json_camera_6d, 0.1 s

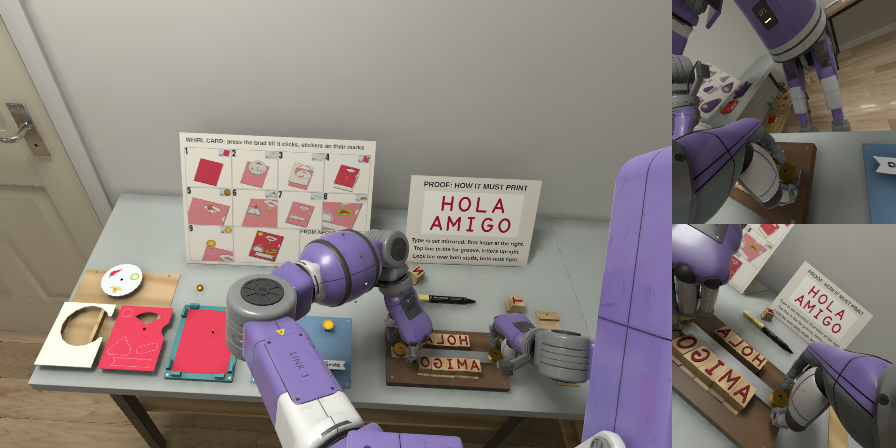R 319 255 935, -4 67 74, -8 -74 66, 17, tips 15 24 124, 16 67 125, 6 45 63, -10 43 56. L 127 243 933, -6 66 75, -61 -61 50, 19, tips 14 -24 124, 15 -71 126, 7 -44 68, -10 -41 61. Base. Camera 894, 5 -67 -74
{"right": {"position": [0.319, 0.255, 0.935], "rotation": [-0.996, 0.033, -0.081, -0.079, -0.743, 0.665], "gripper": 0.017, "thumb": [0.015, 0.024, 0.124], "index": [0.016, 0.067, 0.125], "middle": [0.006, 0.045, 0.063], "ring": [-0.010, 0.043, 0.056]}, "left": {"position": [0.127, 0.243, 0.933], "rotation": [-0.790, 0.426, -0.441, -0.610, -0.614, 0.501], "gripper": 0.019, "thumb": [0.014, -0.024, 0.124], "index": [0.015, -0.071, 0.126], "middle": [0.007, -0.044, 0.068], "ring": [-0.010, -0.041, 0.061]}, "base": [0.000, 0.000, 0.000]}

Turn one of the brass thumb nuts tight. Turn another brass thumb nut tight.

{"right": {"position": [0.319, 0.255, 0.934], "rotation": [-0.834, 0.381, -0.398, -0.549, -0.637, 0.541], "gripper": 0.017, "thumb": [0.015, 0.024, 0.124], "index": [0.016, 0.068, 0.125], "middle": [0.006, 0.043, 0.070], "ring": [-0.010, 0.042, 0.062]}, "left": {"position": [0.127, 0.243, 0.932], "rotation": [-0.401, 0.670, -0.624, -0.915, -0.327, 0.237], "gripper": 0.018, "thumb": [0.014, -0.024, 0.124], "index": [0.015, -0.071, 0.125], "middle": [0.007, -0.043, 0.072], "ring": [-0.010, -0.040, 0.065]}, "base": [0.000, 0.000, 0.000]}
